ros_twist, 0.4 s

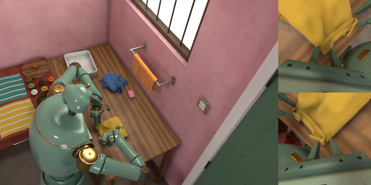R 306 -53 48, -9 38 -92, 74 -60 -32, 33. L 316 112 46, -13 -36 -93, -79 -52 31, 33. Base. Camera -92 -833 1672, 39 51 -77, 87 -48 12

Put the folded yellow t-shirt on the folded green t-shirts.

right_twist: {linear: {x: -0.006, y: -0.003, z: 0.005}, angular: {x: 0.00, y: 0.00, z: 0.00}}
right_gripper: {position: 0.033}
left_twist: {linear: {x: -0.005, y: 0.002, z: 0.004}, angular: {x: 0.00, y: 0.00, z: 0.00}}
left_gripper: {position: 0.033}
cmd_vel: {linear: {x: 0.000, y: 0.000}, angular: {z: 0.000}}
